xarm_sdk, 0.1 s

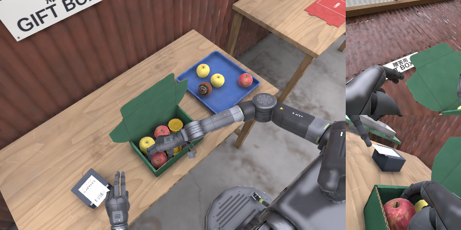R 515 249 864, 3 34 -94, 59 75 29, 65, tips 15 7 125, 24 88 125, 6 86 125, -10 41 57, -21 41 52. L 481 440 970, 78 -51 -37, -31 21 -93, 96, tips 15 12 123, 24 -105 124, 6 -106 125, -10 -40 67, -21 -39 60. Camera 177 418 1855, 41 -31 -86, -64 -77 -2
right.set_servo_cartesian([515.5, 249.0, 863.6, 162.6, -10.4, 145.3])
right.set_gripper_position(578)
right.move_thumb(15.2, 6.8, 124.5)
right.move_index(23.9, 88.1, 125.4)
right.move_middle(6.3, 86.0, 124.9)
right.move_ring(-9.7, 41.2, 57.0)
right.move_little(-21.5, 41.0, 52.0)
left.set_servo_cartesian([480.5, 439.6, 970.0, -111.9, 0.2, -123.3])
left.set_gripper_position(850)
left.move_thumb(15.1, 12.3, 123.0)
left.move_index(23.9, -105.4, 124.4)
left.move_middle(5.9, -106.1, 125.3)
left.move_ring(-9.9, -40.0, 66.5)
left.move_little(-21.2, -38.9, 59.9)

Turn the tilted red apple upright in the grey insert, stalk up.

right.set_servo_cartesian([519.1, 244.2, 866.9, 161.1, -19.1, 146.6])
right.set_gripper_position(446)
right.move_thumb(15.9, 19.7, 123.4)
right.move_index(23.2, 82.1, 125.5)
right.move_middle(6.2, 79.0, 124.0)
right.move_ring(-10.5, 41.9, 56.4)
right.move_little(-21.1, 40.9, 52.1)
left.set_servo_cartesian([480.4, 439.5, 970.0, -111.9, 0.2, -123.3])
left.move_thumb(15.0, 11.9, 123.1)
left.move_index(23.1, -105.6, 124.3)
left.move_ring(-10.0, -40.0, 66.3)
left.move_little(-21.5, -39.4, 60.0)
